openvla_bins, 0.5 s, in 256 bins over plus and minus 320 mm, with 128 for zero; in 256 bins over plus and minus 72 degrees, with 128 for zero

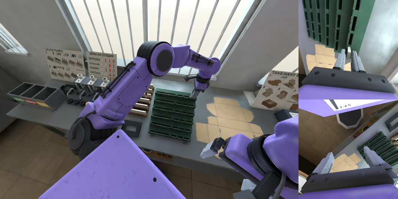R 197 178 259, 0 63 78, -73 -53 43, 94. L 293 -32 651, 0 63 78, 22 -76 61, 22. Base. Head 43 51. Camera 695, 0 -63 -78

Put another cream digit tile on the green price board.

128 128 128 128 128 128 255 122 114 119 129 117 115 88 128 128 128 128 128
